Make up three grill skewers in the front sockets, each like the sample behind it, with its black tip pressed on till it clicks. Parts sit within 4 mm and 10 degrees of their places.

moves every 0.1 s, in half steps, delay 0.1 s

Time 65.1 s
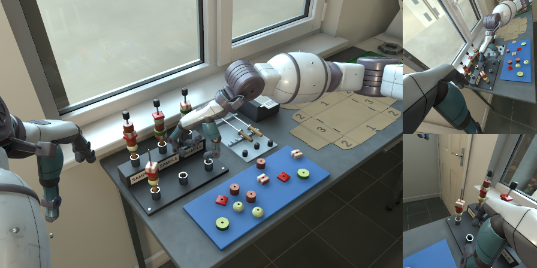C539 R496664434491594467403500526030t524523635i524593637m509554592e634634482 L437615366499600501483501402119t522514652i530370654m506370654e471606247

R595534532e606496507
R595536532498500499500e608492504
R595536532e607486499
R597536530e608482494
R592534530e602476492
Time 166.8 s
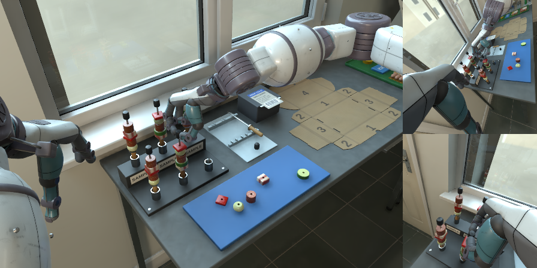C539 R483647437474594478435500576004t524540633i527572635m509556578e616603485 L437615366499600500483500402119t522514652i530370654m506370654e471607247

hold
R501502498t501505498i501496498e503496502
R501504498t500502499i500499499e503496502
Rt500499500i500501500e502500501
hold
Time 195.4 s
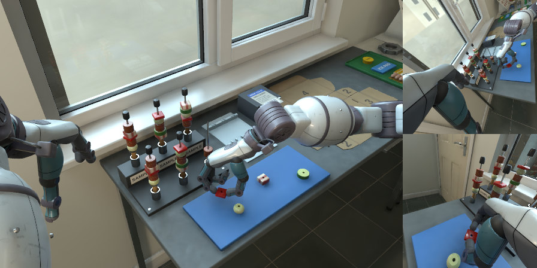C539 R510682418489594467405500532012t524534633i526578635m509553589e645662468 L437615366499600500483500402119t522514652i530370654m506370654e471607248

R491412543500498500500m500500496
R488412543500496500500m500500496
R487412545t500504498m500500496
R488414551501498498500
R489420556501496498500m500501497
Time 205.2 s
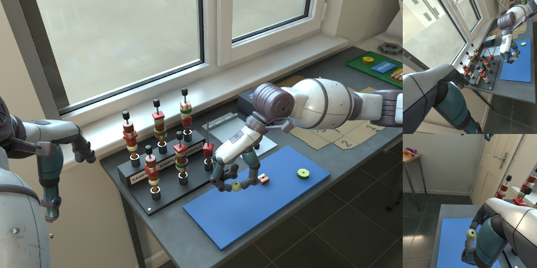C539 R519671415504594467401500488012t525534634i526578635m509555585e645655473 L437615366499600501483500402119t522514652i530370654m506370654e471607248

R473434564500520500500e489460522
R476434564500520500500t500505498m500500496
R475434566500518500500
R475436566500518500500
R474436567500520500500m500501498
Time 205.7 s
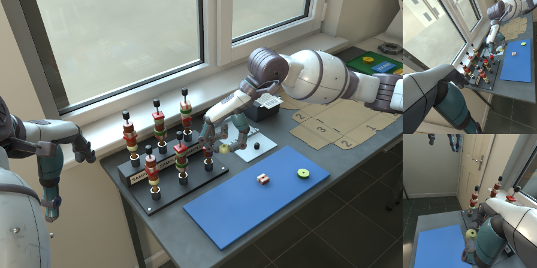C539 R512655431499594466400500504011t525534634i526578635m509555581e642647478 L437615366499600501483500402119t522514652i530370654m506370654e471607248

R474442570500520500500
R474452573502520501500
R476472567502518501500
R482492559502514501500
R487504542500510500500
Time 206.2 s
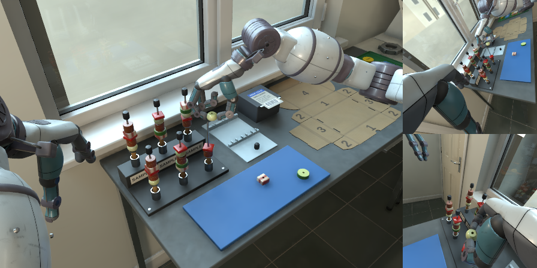C539 R506642450493594466402500522012t525534634i526578635m509556579e638639481 L437615366499600501483500402119t522514652i530370654m506370654e471607248

R492504529501508498500
R496502512
hold
R500502500502500501500
hold
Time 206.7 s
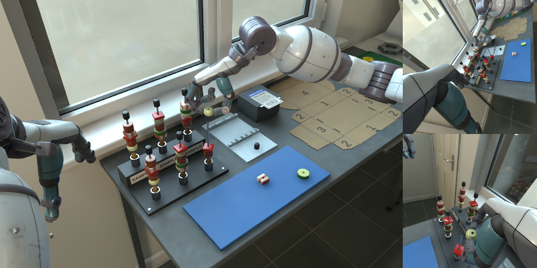C539 R504643455492594467403501526012t525534634i526578635m509556579e638639481 L437615366499600501483500402119t522514652i530370654m506370654e471607248

R500500500
hold
hold
R498500489
R495500479
R493502475
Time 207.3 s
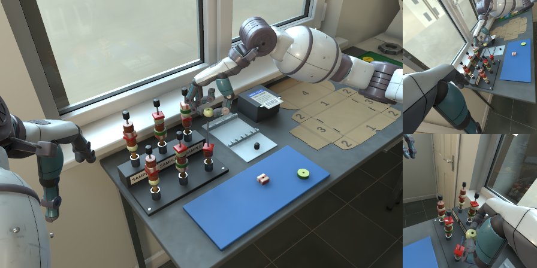C539 R504643453491594467403500526012t525534634i526578635m509556579e637639481 L437615366499600500483500402119t522514652i530370654m506370654e471607248

R495502476
R497506483
R499510492
R500514497
R500518500
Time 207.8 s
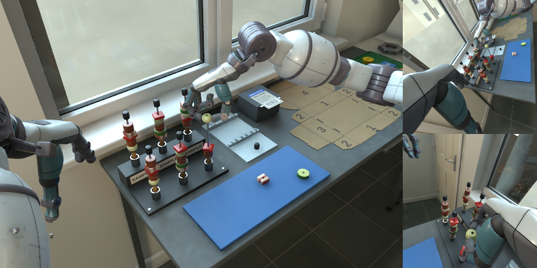C539 R503645449491594468403500526012t525534634i526578635m509556579e636640480 L437615366499600501483500402119t522514652i530370654m506370654e471607248

R502530501e511508498
R500544500e515514496
R500560500e517524490
R500570500e519530487
R500568500499500502500
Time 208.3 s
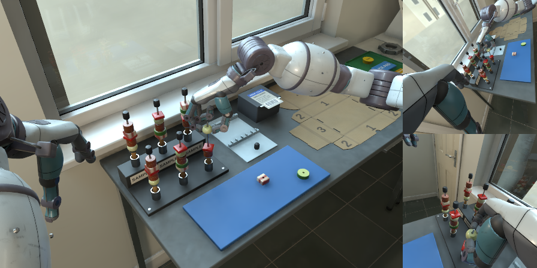C539 R503656450491594468403500526012t525534634i526578635m509556579e639644478 L437615366499600501483500402119t522514652i530370654m506370654e471607248

R500556500
R500538500
R500522500
R501510498
R500504500
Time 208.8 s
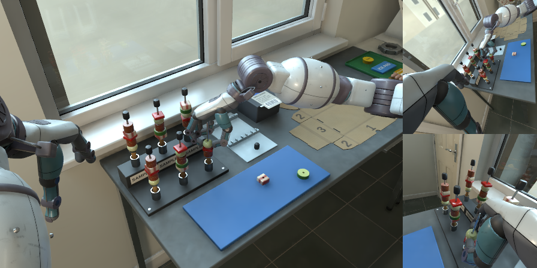C539 R503668450491594467403500526012t525534634i526578635m509556579e642650476 L437615366499600501483500402119t522514652i530370654m506370654e471607247

hold
R500500500
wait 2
Rt500503498i501495498
R500498500t500501499i500498499
Rt500499500i500501500
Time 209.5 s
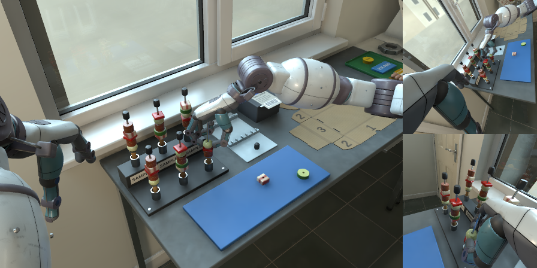C539 R503668450491594467403500526012t525534633i526578636m509556579e642650476 L437615366499600501483500402119t522514652i530370654m506370654e471607248

hold
R500498500t500499500
R500494500t500499500i500501500
R500480500t500496500i500503500
R503466502t500492500i499509499m500499504
R519462511t500491501i499511499m500500507
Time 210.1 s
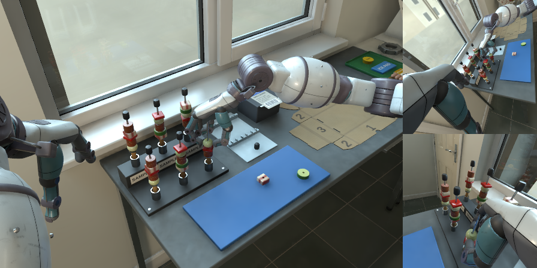C539 R503666450491594467403500526016t525532634i526581636m509556579e642649476 L437615366499600500483500402119t522514652i530370654m506370654e471607248

R536468521t498491505i498511502m500500507
R562482527t497493509i497509508m500500507
R584498527498498499500t497497506m500499506
R595516512498496499500t498499502m500499505e600484506
R594524496500496500500e602484499
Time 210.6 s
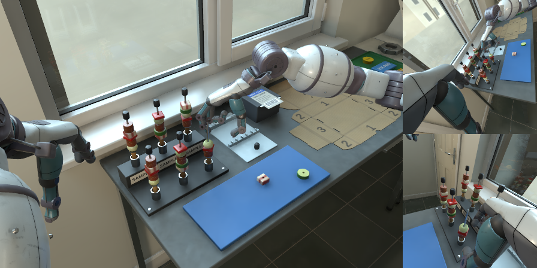C539 R518660455491594467403500525036t522519642i523597643m509554590e660644479 L437615366499600501483501402119t522514652i530370654m506370654e471607247

R592532482500496500500m500500502e599486493
R588536474498496499500t501499500e597484489
R587538472498496499500
R589536473498496499500
R589536473498496499500
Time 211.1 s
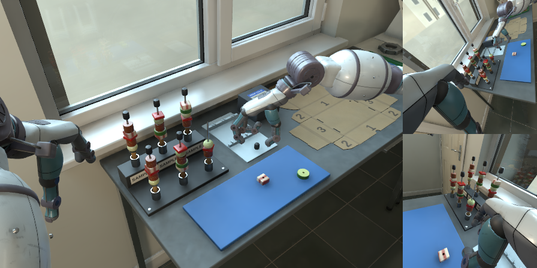C539 R540668450492594467403499522036t522519641i523597643m509554593e682640477 L437615366499600501483501402119t522514652i530370654m506370654e471607247

R589536473498496499500
R589536473498496499500
R584534472498496499500
R575532475
R561526480498498499500
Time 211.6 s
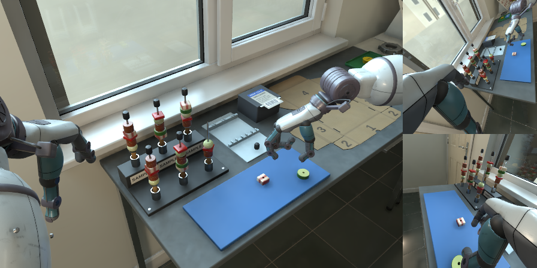C539 R565678443493594467402500519036t522519641i523597643m509554593e708628471 L437615366499600501483501402119t522514652i530370654m506370654e471607247

R544518487
R527512493501498498500
R512506497
R504502498
R500500500
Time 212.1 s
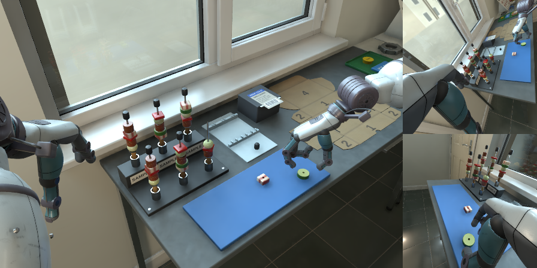C539 R575682439494594467402500518037t522519641i523597643m509554593e717618469 L437615366499600501483500402119t522514652i530370654m506370654e471607247

hold
hold
R496512499497500500500t502504494i501497494
R493526500t502505492i502495492
R492536501t501505494
R492538501t501504497i501496497
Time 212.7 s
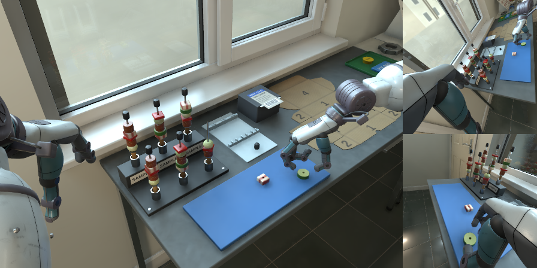C539 R574686439494594466402500517030t524523635i524593636m509554593e716620468 L437615366499600501483500402119t522514652i530370654m506370654e471607247

R496530499i500496499
R500520497i500495500
Rt500502500i501496501
R500502500t500504500i501495500
Rt500505500i501495500
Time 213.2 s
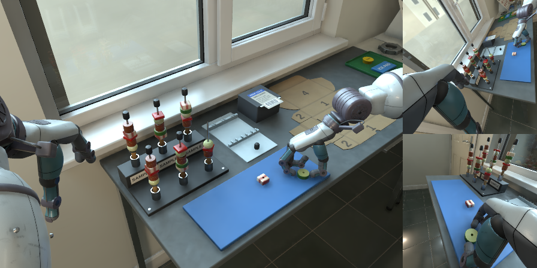C539 R574692439494594466402500518022t524528633i526586635m509554593e715625468 L437615366499600501483500402119t522514652i530370654m506370654e471607247

Rt500504500i500495500
R500496500t500503500i500495500
R500490500t500500499i500499499m500500499
R500474500t500502499i500498498m500500497
R499460502t501504498i501496497m500499496e501476508
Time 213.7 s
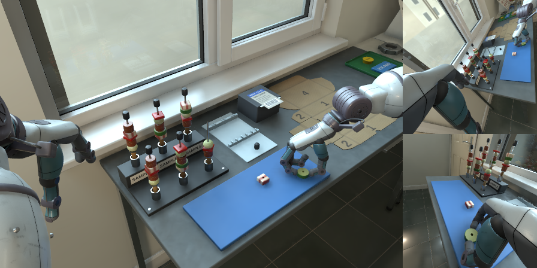C539 R574690439494594466402500518018t524530633i526582635m509554592e715624468 L437615366499600500483500402119t522514652i530370654m506370654e471607247

R484454505t500504499i501496499m500500496
R461452509t500504499i501494499m500500496
R438452514500502500500t500504499m500500496
R423452518500504500500i501493498m500500496
R414450519m500500496
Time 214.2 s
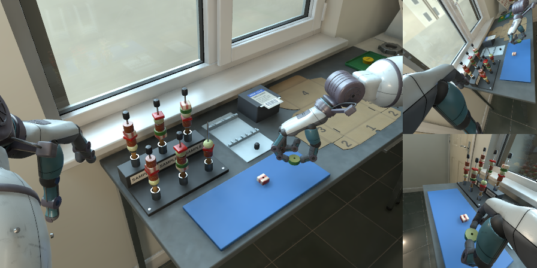C539 R564677441494594466402500519015t524533633i526582635m509554586e709627471 L437615366499600500483500402119t522514652i530370654m506370654e471607248

R413450521500502500500
R414450519500504500500m500500496
R414450519
R416450521502502501500
R414450519502504501500m500502498e403508518
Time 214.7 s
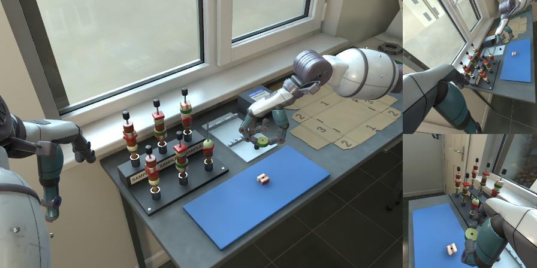C539 R540664447493594465402501521014t525533633i526581635m509554580e683640477 L437615366499600500483500402119t522514652i530370654m506370654e471607248

R414450519
R414450519502504501500
R416452521
R418454522502504501500
R425460518
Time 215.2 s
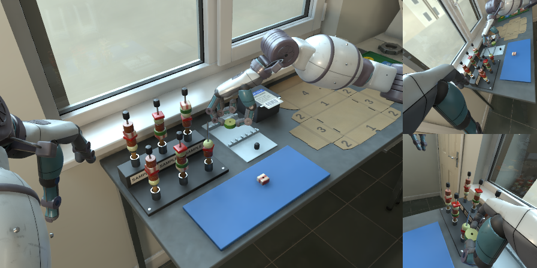C539 R517650453492594466403500524015t525533633i526581635m509556578e655641481 L437615366499600500483500402119t522514652i530370654m506370654e471607248

R438466514
R457476511502502501500
R474486508
R489494505
hold
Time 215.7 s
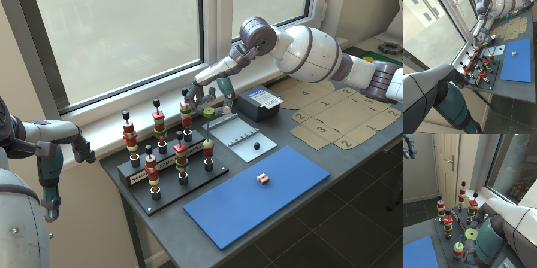C539 R504643456492594466403500525015t525533633i526581635m509556578e639639481 L437615366499600500483500402119t522514652i530370654m506370654e471607248

hold
hold
hold
R498500489
R496500478
R494502471
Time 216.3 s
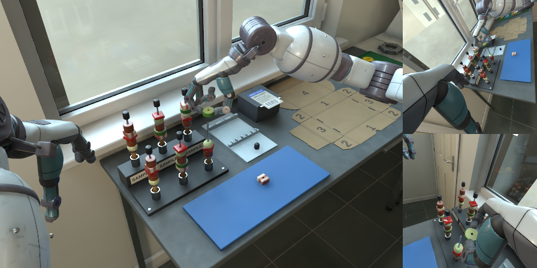C539 R504643455491594466403500525015t525533633i526581635m509556578e638639481 L437615366499600500483500402119t522514652i530370654m506370654e471607248

R496504472
R497506480
R499510492
R500514497
R501520498
